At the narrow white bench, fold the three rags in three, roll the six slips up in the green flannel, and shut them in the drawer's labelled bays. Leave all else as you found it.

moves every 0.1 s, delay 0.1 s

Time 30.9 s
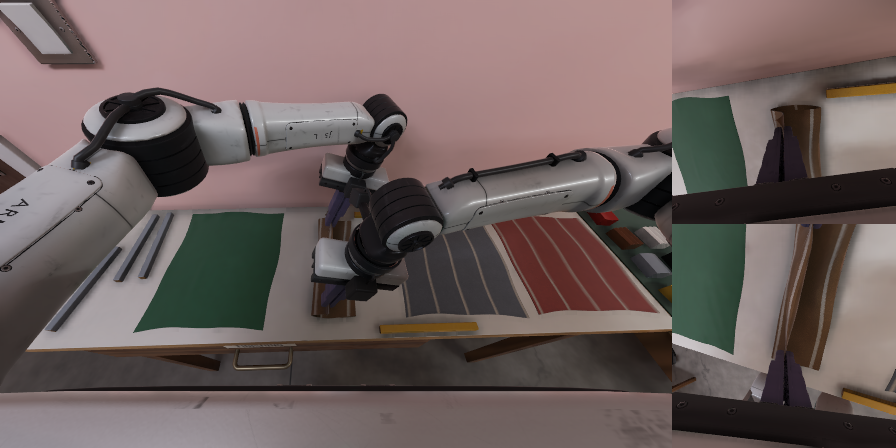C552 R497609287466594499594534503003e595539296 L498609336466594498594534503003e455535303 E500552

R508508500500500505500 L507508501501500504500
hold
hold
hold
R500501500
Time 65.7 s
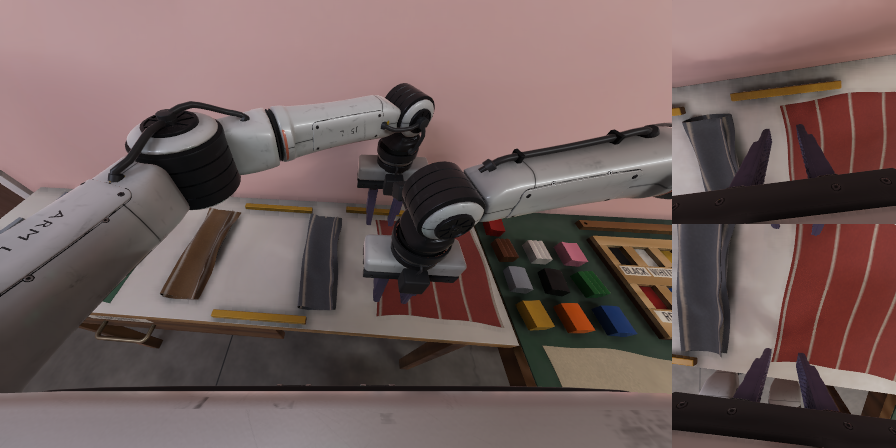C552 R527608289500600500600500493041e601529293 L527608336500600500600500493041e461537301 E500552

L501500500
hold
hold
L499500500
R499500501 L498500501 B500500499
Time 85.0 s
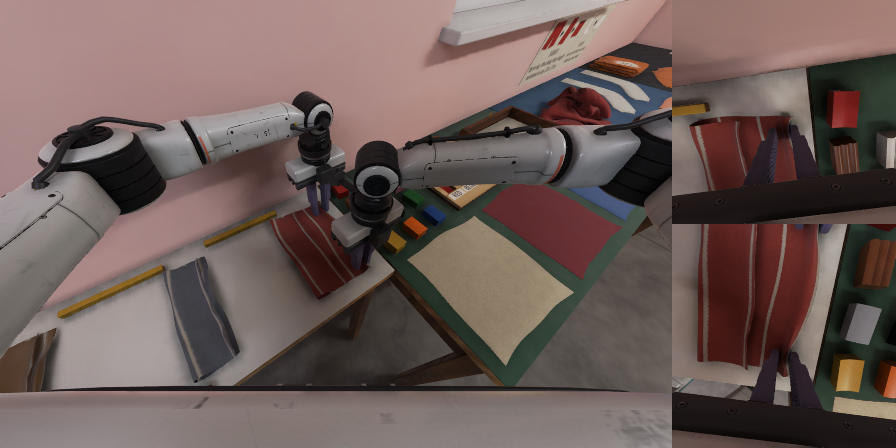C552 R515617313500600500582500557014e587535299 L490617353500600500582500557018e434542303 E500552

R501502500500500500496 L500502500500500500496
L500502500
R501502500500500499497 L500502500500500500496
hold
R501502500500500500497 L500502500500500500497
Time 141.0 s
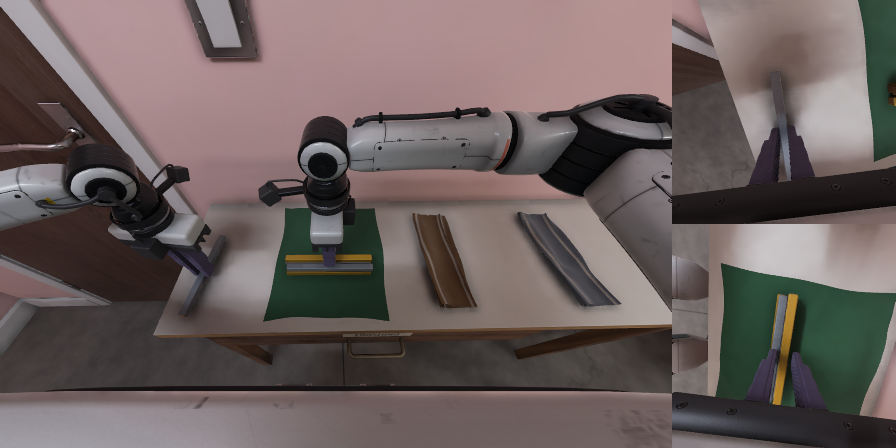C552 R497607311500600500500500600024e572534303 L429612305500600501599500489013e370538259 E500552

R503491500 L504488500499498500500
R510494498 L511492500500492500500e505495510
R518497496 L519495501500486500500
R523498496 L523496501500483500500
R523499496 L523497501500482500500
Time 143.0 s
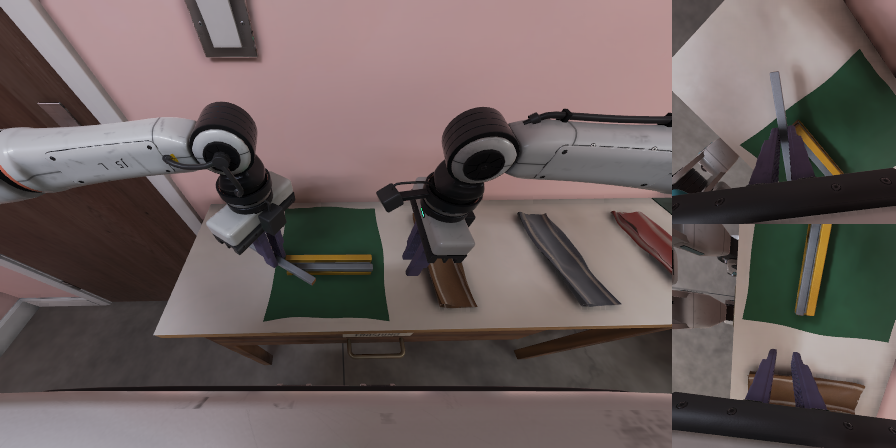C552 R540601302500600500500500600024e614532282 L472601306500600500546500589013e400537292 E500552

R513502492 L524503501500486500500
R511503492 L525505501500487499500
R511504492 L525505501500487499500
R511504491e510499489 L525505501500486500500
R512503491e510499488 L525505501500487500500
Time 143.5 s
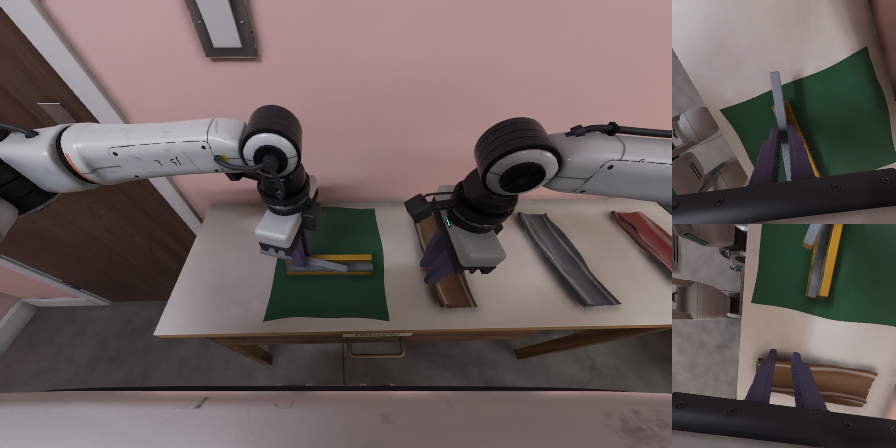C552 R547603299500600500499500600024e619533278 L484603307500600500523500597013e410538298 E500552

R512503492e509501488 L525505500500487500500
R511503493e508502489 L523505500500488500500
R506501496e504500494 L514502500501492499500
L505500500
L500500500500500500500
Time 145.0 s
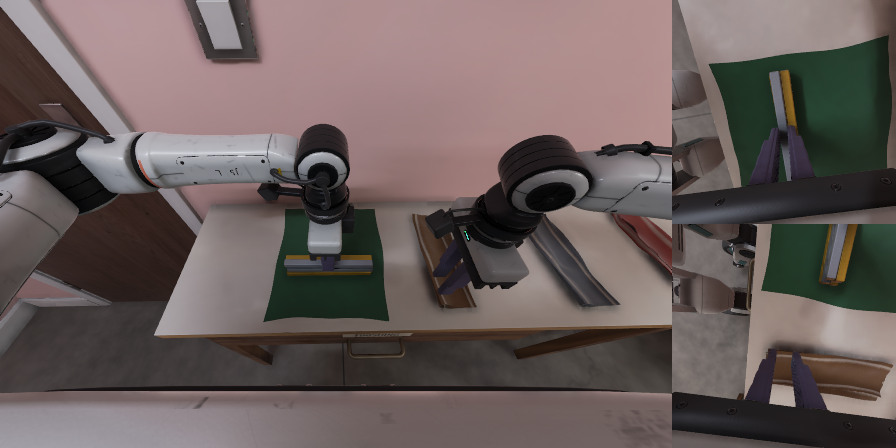C552 R552604295500600500500500600024e624533272 L496608307500600500501500600013e422541301 E500552

hold
hold
hold
hold
hold
hold
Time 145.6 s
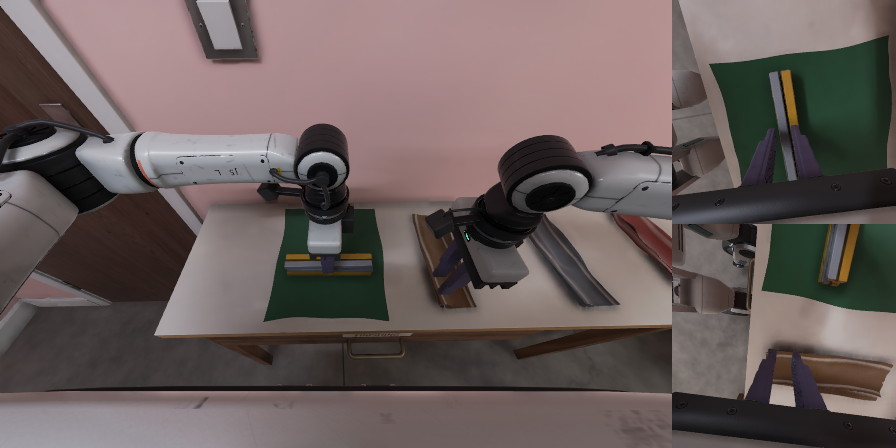C552 R552604295500600500500500600024e624533272 L496608307500600500501500600024e422541301 E500552

hold
L501497502500500500526
L501494503
L500495503
L500498504
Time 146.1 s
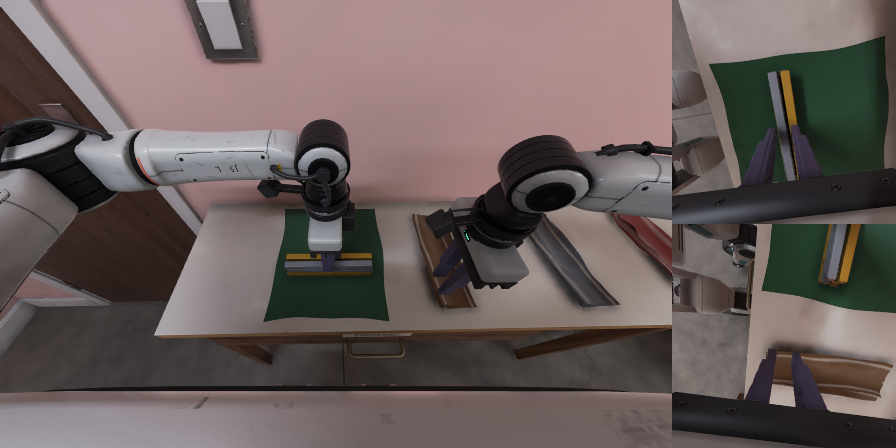C552 R552604295500600500500500600024e624533272 L497607308500600500501500600024e422540301 E500552

L500500504
hold
L500501500
hold
hold
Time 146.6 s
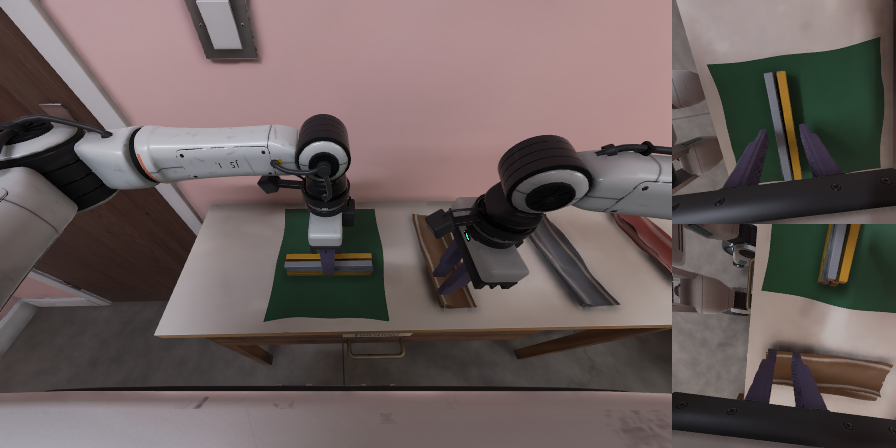C552 R552604295500600500500500600024e624533272 L497607309500600500501500600050e422540302 E500552

hold
L500507500
L500513500
L500516500
L500516500
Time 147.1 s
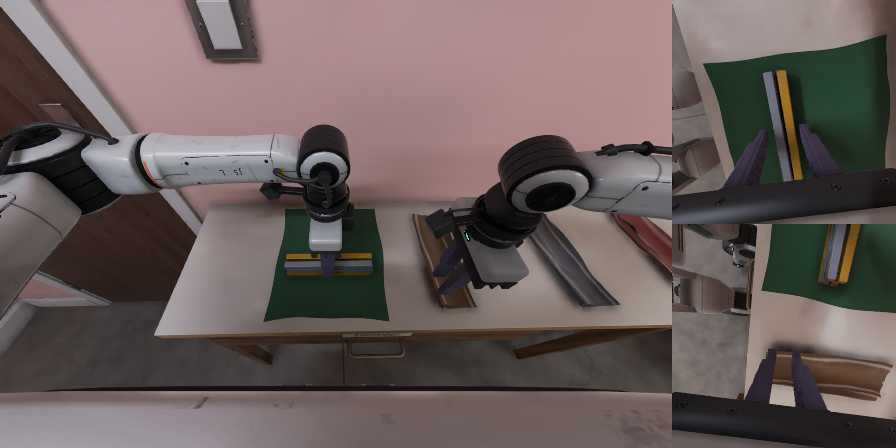C552 R552604295500600500500500600024e624533272 L497610309500600500501500600050e422542301 E500552

L500516500
L500514500
L500508500
hold
L500501500
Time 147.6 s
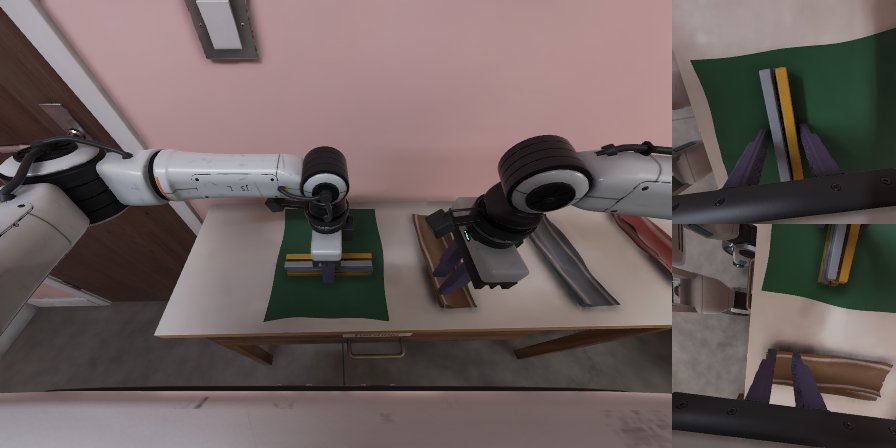C552 R552604295500600500500500600024e624533272 L497617309500600500501500600050e422546301 E500552

hold
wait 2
L500499500500500500497
hold
L500500500
hold
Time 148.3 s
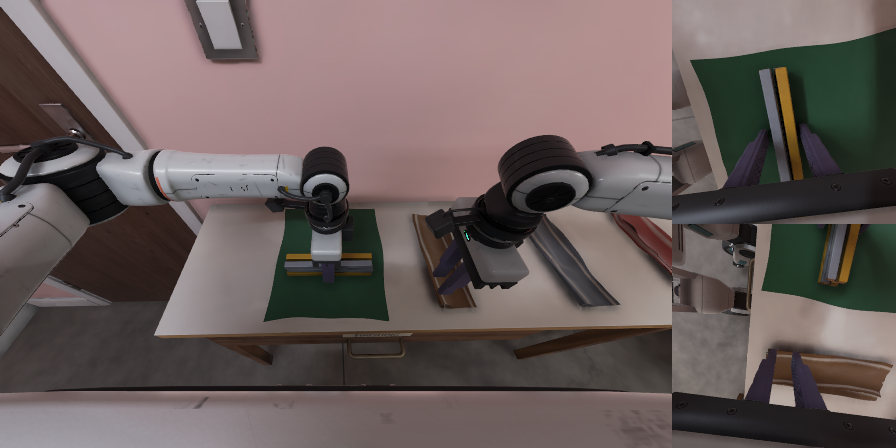C552 R552604295500600500500500600024e624533272 L497617309500600500501500600047e422546301 E500552

L500500500500500500497
hold
L500500500500500500497
hold
L500500500500500500497
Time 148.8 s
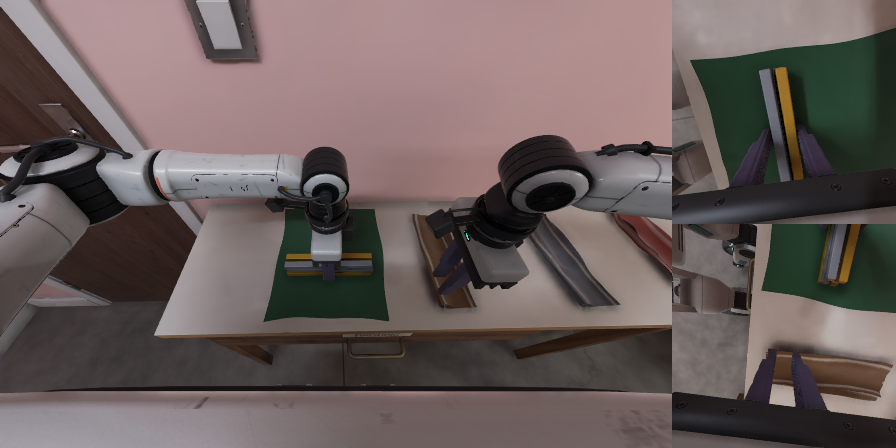C552 R552604295500600500500500600024e624533272 L497617309500600500501500600041e422546301 E500552

hold
L500500500500500500497
hold
L500500500500500500497
hold
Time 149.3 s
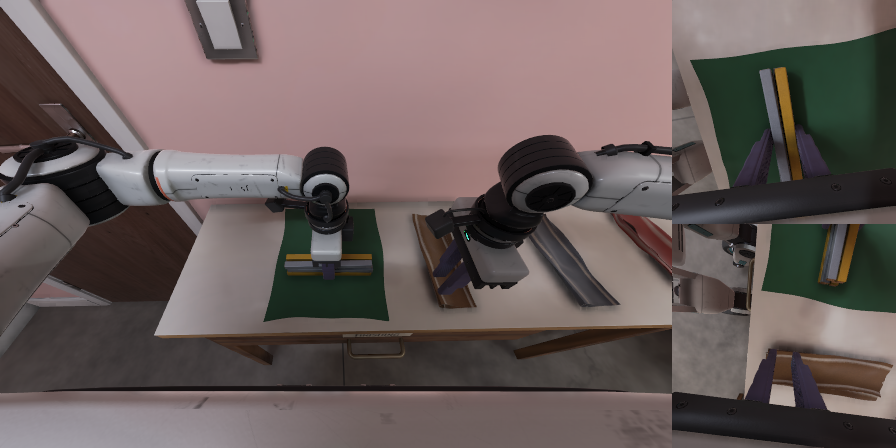C552 R552604295500600500500500600024e624533272 L497617309500600500501500600032e422546301 E500552

L500500500500500500497
hold
L500500500500500500497
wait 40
L500500500500500500512
hold
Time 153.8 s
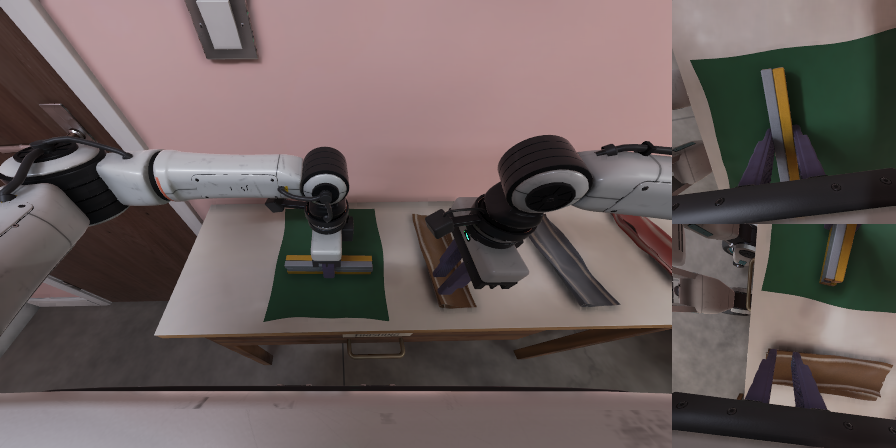C552 R552604295500600500500500600024e624533272 L497617309500600500501500600028e422546301 E500552

hold
hold
hold
hold
hold
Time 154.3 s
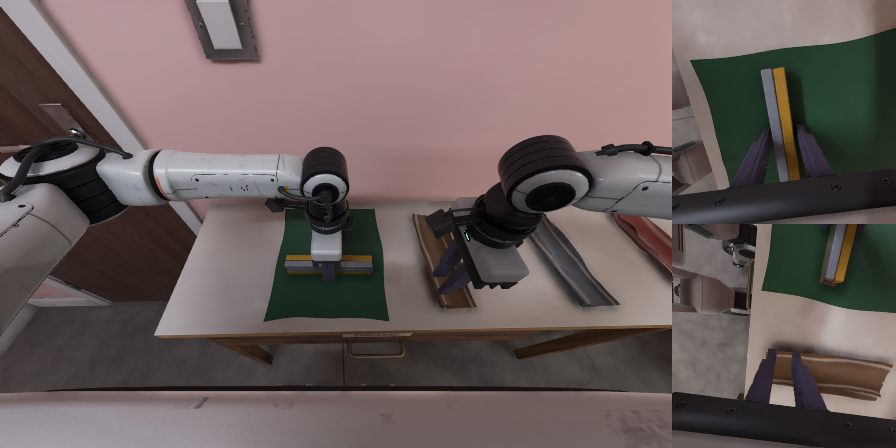C552 R552604295500600500500500600024e624533272 L497617309500600500501500600040e422546301 E500552

R497500498500500500516 L500493500
R494500497 L500486500
R492500496 L500483500
R492500496500501500500 L500483500
R492500497 L500483500
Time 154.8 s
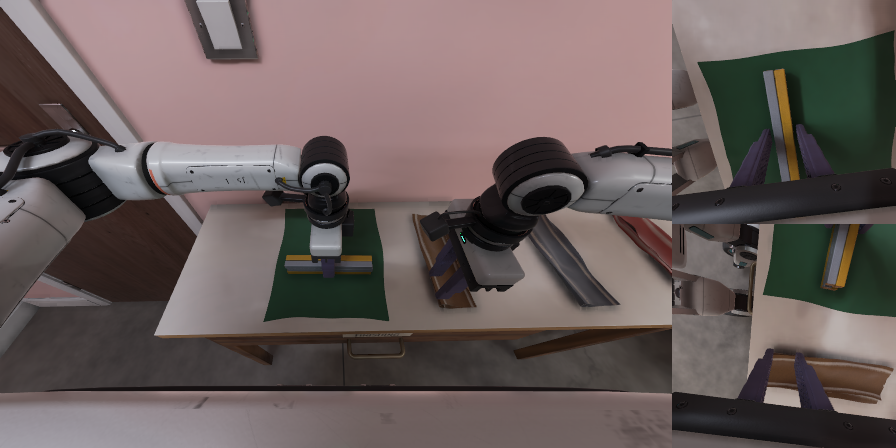C552 R550604293500600500500500600040e622533274 L497611309500600500501500600040e422542301 E500552

R491500497 L498484499
R486501495 L491489492
R481502494 L484495483
R478503494 L480498480
R477503494 L480499480
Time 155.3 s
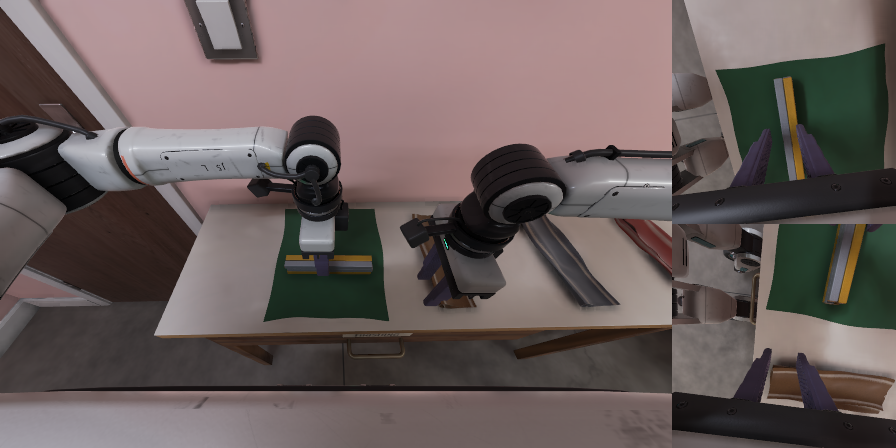C552 R542605291500600500500500600040e615534282 L492605304500600500501500600040e416540300 E500552

R477503495 L480499479
R478503495 L481499480
R478507495e480500516 L484505482
R479511496 L487513484
R479512496 L488516486
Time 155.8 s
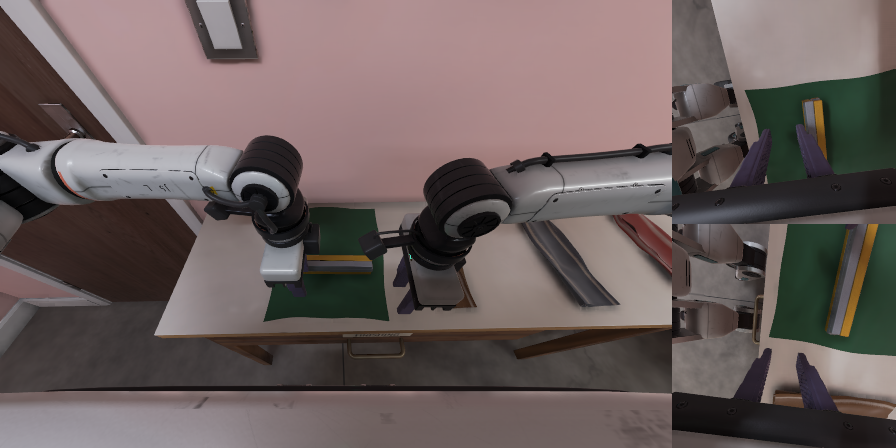C552 R529608288500600500500500600040e603535291 L482606294500600501501499600040e406541296 E500552

R479512495 L488515486
R479512496 L488515486
R481512496 L488514487
R488508498 L493509492
hold
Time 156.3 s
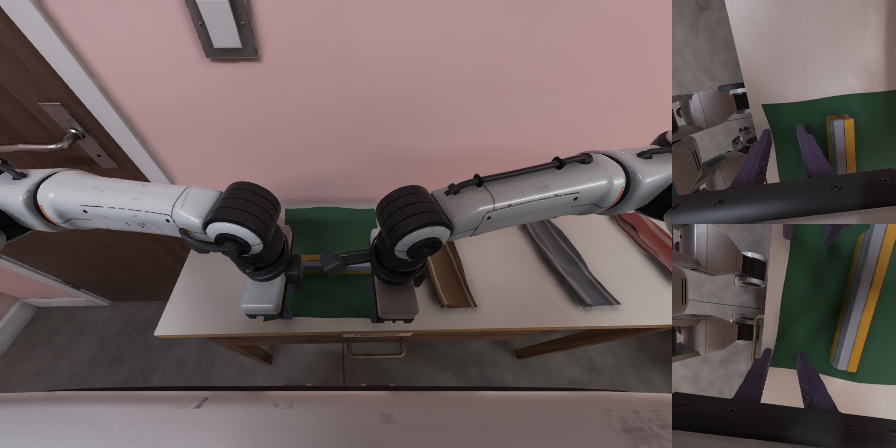C552 R519614286501600500500500600040e592539297 L475614287500600500501500600040e401545292 E500552

R500500500
hold
hold
hold
R500502500 L500502499
R500504500 L500505499
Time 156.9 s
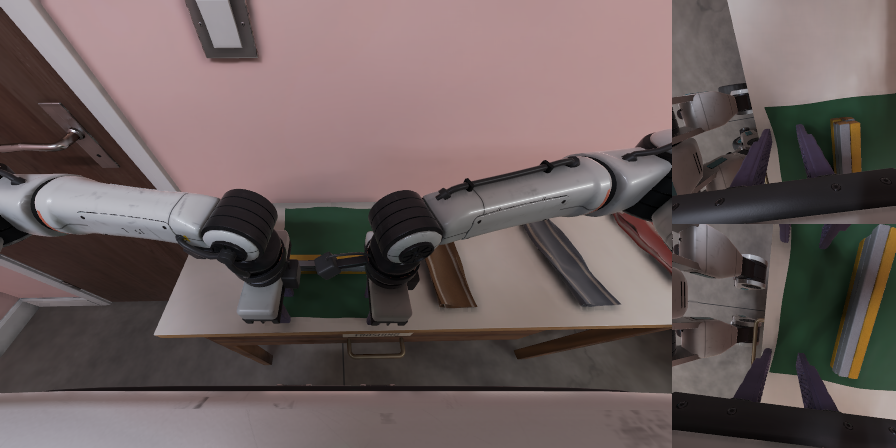C552 R518614286500600500500500600040e592539297 L475614286500600500501500600040e401545292 E500552

R500505500 L500506499
R500505500 L500505499e499500500
R500506500 L500505499e499500500
R500505500 L500505499e500501500
R500503499 L500503500
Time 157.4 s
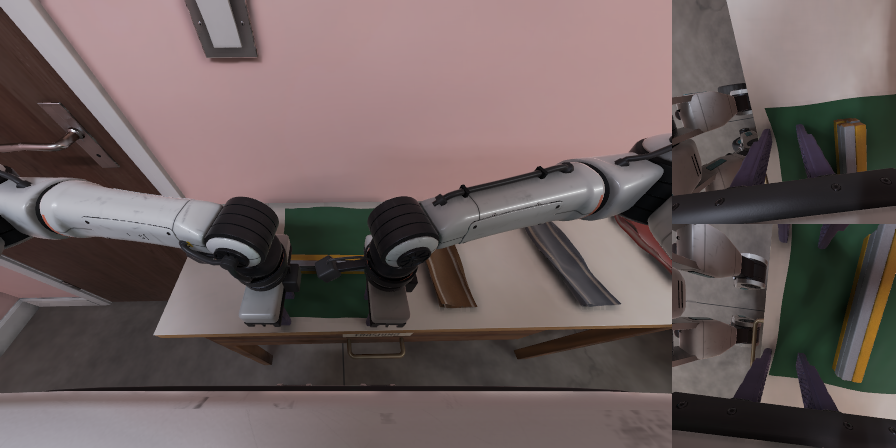C552 R518617286500600500500500600040e592541297 L475617286500600500501500600040e401546292 E500552

hold
hold
R501501500500500500496 L500502500499500500496
hold
R500501500499500500496
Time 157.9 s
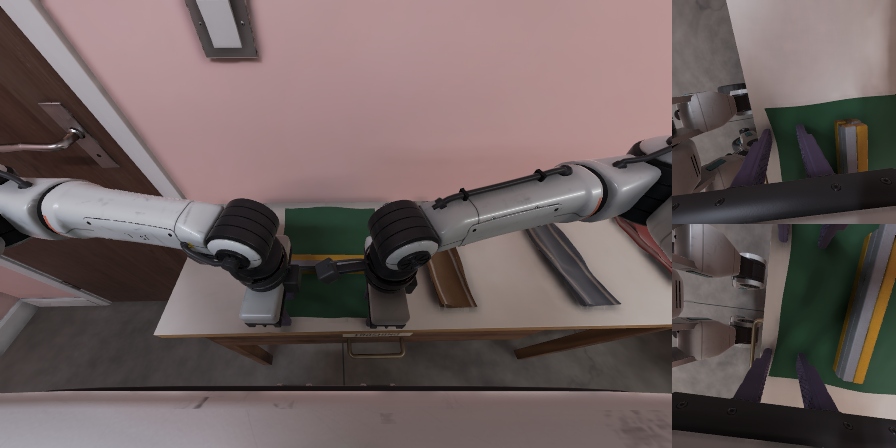C552 R518617286500600501500499600040e592541297 L475617286500600500501500600040e401546292 E500552

hold
R500501499499500500496 L500502499499500500496
hold
R500501499500500500496 L500502499500500500496
hold
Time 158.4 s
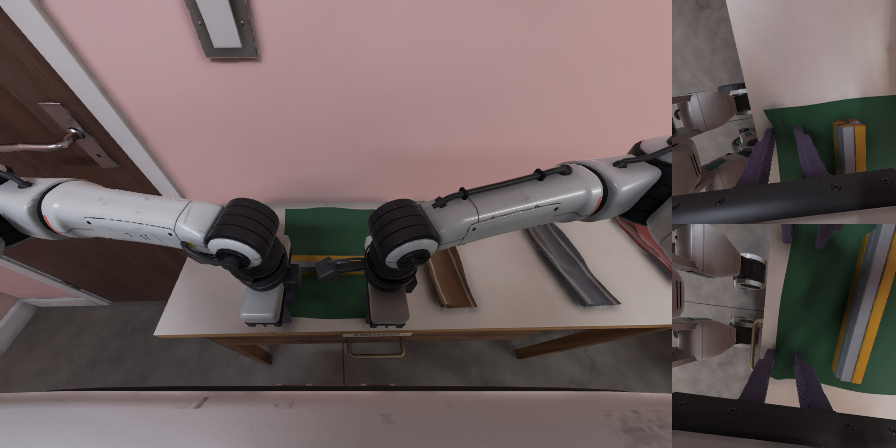C552 R518617286500600500500500600029e592541297 L475617286500600500501500600028e401546292 E500552

R501501499499500500496 L500502499499500500496
hold
R500501500500500500496 L499502499499500500496
hold
R500501499500500500496 L500502499499500500496
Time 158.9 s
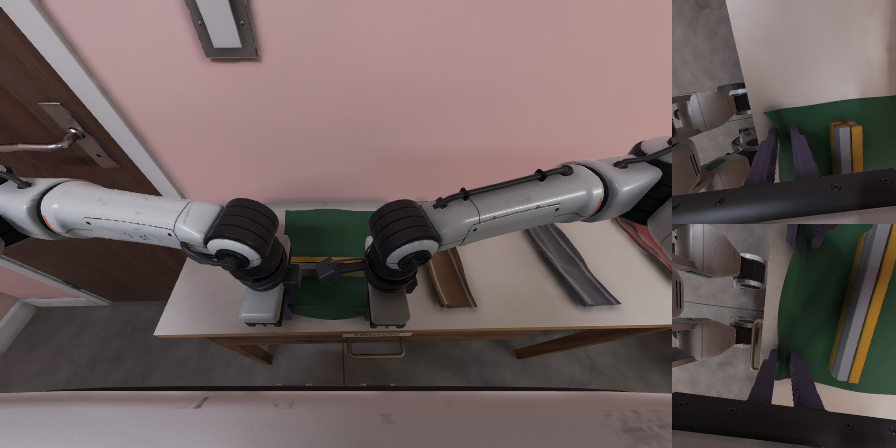C552 R518617286500600500501500600021e592541297 L475617286500600500501500600021e400546292 E500552

hold
R501501500499500500496 L500502499500500500496
hold
R500501500500500499497 L499502499499500500496
hold
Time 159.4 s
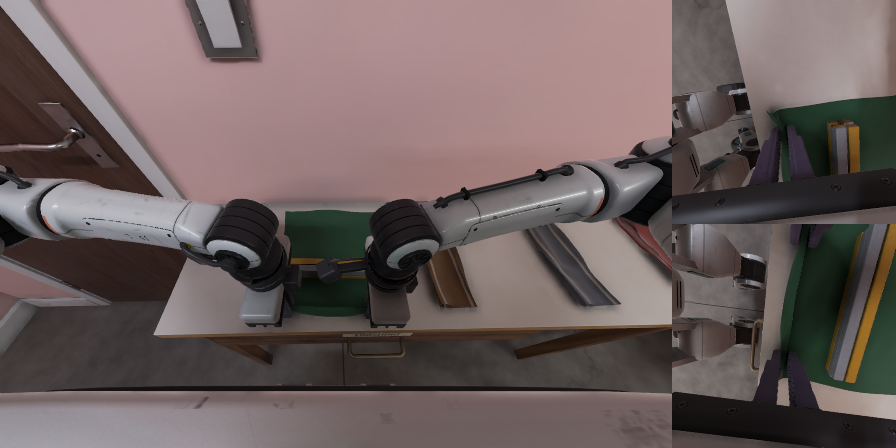C552 R518617286500600500500500600010e592541297 L475617286500600500501500600008e400546292 E500552

R500501499500500500497 L500502499499500500497
hold
R501501500499500500500 L500502499500500501497
hold
R500501500500500500497
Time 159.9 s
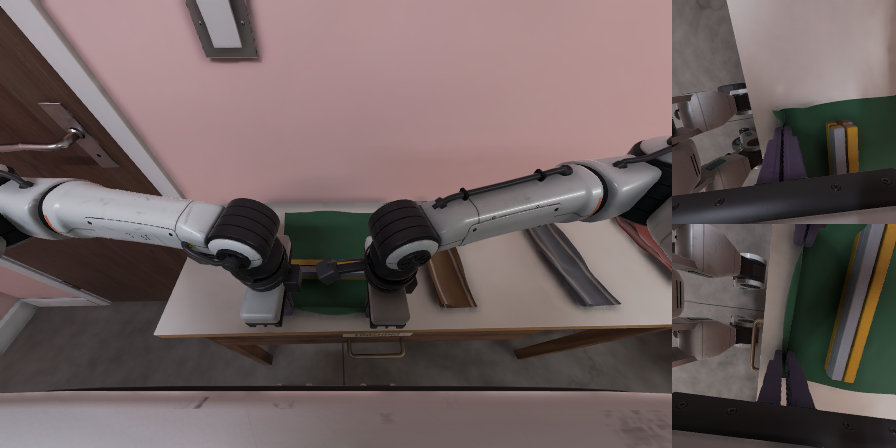C552 R518617286500600500500500600007e592541297 L476617286500600500501500600002e401546292 E500552

L499502500499500500505
hold
hold
L499502500500500500500
hold
hold
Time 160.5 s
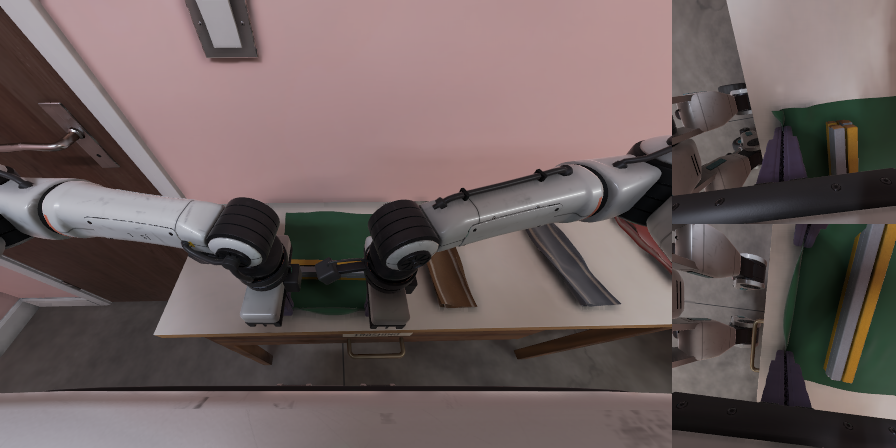C552 R518617286500600500500500600002e592541297 L475617286500600500501500600002e400546292 E500552

R501496501498501500500 L500496502498500500500
R501490502496501500500 L500491503496501500500
R500489504496501500500 L500489504496501500500
R500490504496500499500 L499490504496500500500
R500491504496500499500 L499491503496500500500
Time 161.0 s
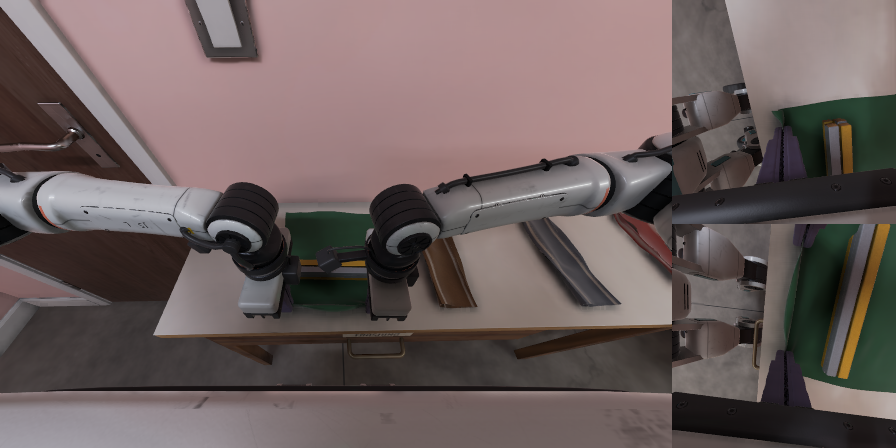C552 R518614286500600496502504600002e593540296 L476614287500600496502504600002e400545292 E500552

R500492504496500500500 L500492503497500500500
R501492505496500500500 L500491505497500500500
R501491506496500500500 L500491507496500501500
R500490507496500500500 L500491507495500501500
R500491507496500500500 L500491507495500500500
